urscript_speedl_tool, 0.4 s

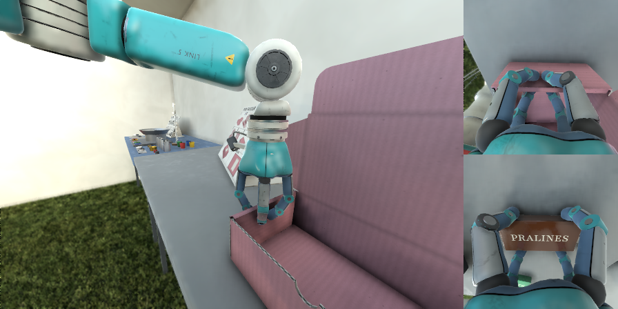R 596 211 215, 0 100 -1, 98 0 18, 79, tips 0 -48 123, 46 0 123, 0 45 123, -43 0 123. L 51 162 234, -1 100 0, 18 1 98, 11, tips 0 11 123, 12 0 122, 0 -14 123, -14 0 122. Base. Head 10 14. Camera 225, 0 25 97, 100 0 0

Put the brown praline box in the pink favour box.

speedl(in_tool([-0.001, -0.006, -0.057, 0.00, 0.00, 0.00]), a=5) # right
rq_move(128) # right
set_thumb([0.000, 0.005, -0.001]) # right
set_index([-0.005, 0.000, -0.001]) # right
set_middle([0.000, -0.006, -0.002]) # right
set_ring([0.004, 0.000, -0.001]) # right
speedl(in_tool([0.010, -0.003, 0.002, 0.00, 0.00, -0.14]), a=5) # left
rq_move(255) # left
set_thumb([0.000, 0.000, 0.000]) # left
set_index([0.000, 0.000, 0.000]) # left
set_middle([0.000, 0.000, 0.000]) # left
set_ring([0.000, 0.000, 0.000]) # left
set_base([0.000, 0.000, 0.000])
set_head([0.00, 0.00])
